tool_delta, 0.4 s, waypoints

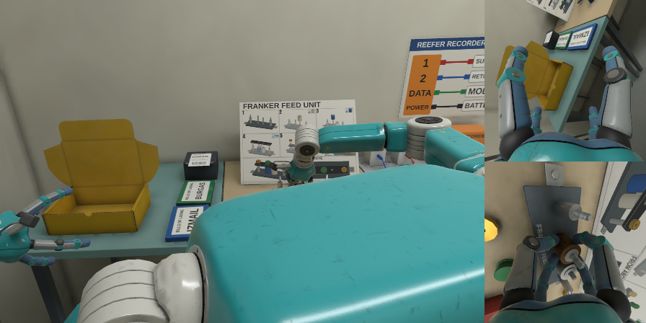R 166 491 927, -2 89 46, 69 -33 65, 34, tips 0 -22 124, 24 0 124, 0 25 124, -23 0 124. L -366 349 517, 38 37 85, 87 19 -46, 126, tips 0 73 123, 73 0 123, 0 -73 123, -73 0 123. Base. Camera 532, -1 40 92, 100 3 0

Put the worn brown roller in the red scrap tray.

R500500501500500500482t500513494i481500491m500481492r517500492 L500500500 B500500500
